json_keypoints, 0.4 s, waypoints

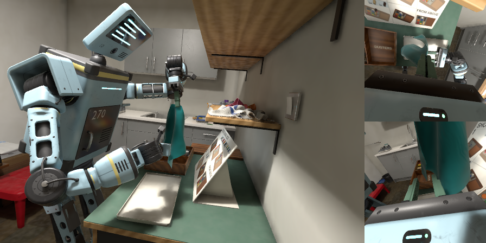R 380 12 1002, -7 99 -15, 100 7 1, 33. L 427 70 1193, 20 -23 -95, -4 -97 23, 2. Base. Camera 613 -847 1259, -17 97 -15, 98 18 9
{"right": {"points": [389.0, -106.7, 1019.9, 353.9, 9.6, 1001.5, 406.8, 13.6, 1002.0]}, "left": {"points": [402.8, 98.5, 1307.2, 426.1, 59.5, 1195.6, 427.1, 81.3, 1190.4]}, "base": [0.0, 0.0, 0.000]}

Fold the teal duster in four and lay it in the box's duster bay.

{"right": {"points": [388.1, -91.6, 1018.0, 352.9, 24.7, 999.5, 405.8, 28.6, 1000.0]}, "left": {"points": [402.6, 98.7, 1307.3, 425.9, 60.5, 1195.5, 426.8, 80.6, 1190.7]}, "base": [0.1, -0.2, 0.000]}
